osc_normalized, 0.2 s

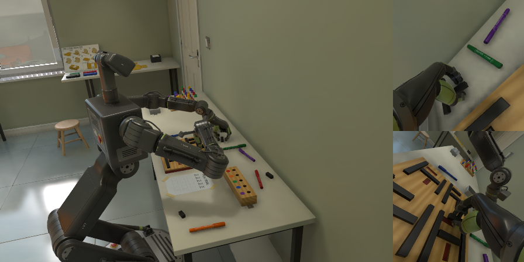R 430 -14 60, 19 16 -97, 33 92 21, 10, tips 15 33 124, 24 57 126, 7 58 126, -10 43 56, -22 42 51. L 621 49 15, 2 -1 -100, -85 53 -2, 28, tips 15 -25 124, 24 -68 125, 6 -68 126, -10 -40 66, -22 -39 59. Base. Camera -311 -1300 832, 45 79 -42, 85 -52 -7

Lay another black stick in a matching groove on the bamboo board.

[0.000, 0.000, 0.000, 0.000, 0.000, 0.000, 1.00, 0.000, 0.000, 0.000, 0.000, 0.000, 0.000, 0.000, 0.000, 0.000, 0.000, 0.000, 0.000, 0.000, 0.000, 0.000, 0.004, 0.001, 0.029, 0.000, 0.000, 0.000, 0.43, -0.002, -0.006, 0.003, 0.000, 0.000, 0.000, 0.000, 0.000, 0.000, 0.000, 0.000, 0.000, 0.000, 0.000, 0.000, 0.000, 0.000, 0.000]
